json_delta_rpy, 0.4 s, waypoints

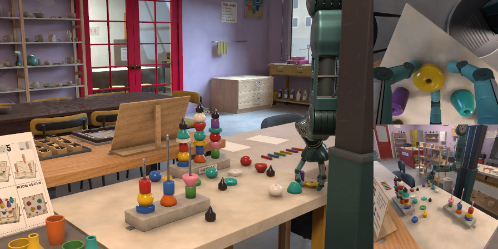R 306 -191 17, 0 0 -100, -31 95 0, 58, tips 0 -39 153, 28 16 153, -36 21 153. Base. Camera -886 930 549, 88 -44 -19, -45 -89 -1

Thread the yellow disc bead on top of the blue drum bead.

{"arm": {"position": {"x": 4.9, "y": 32.4, "z": 47.1}, "rotation": {"roll": -0.2, "pitch": 0.4, "yaw": 7.9}, "grip": 0.22, "thumb": {"thumb_x": 0.0, "thumb_y": 21.7, "thumb_z": -7.1}, "index": {"index_x": -17.5, "index_y": -10.0, "index_z": -8.8}, "middle": {"middle_x": 25.3, "middle_y": -14.5, "middle_z": -9.9}}}
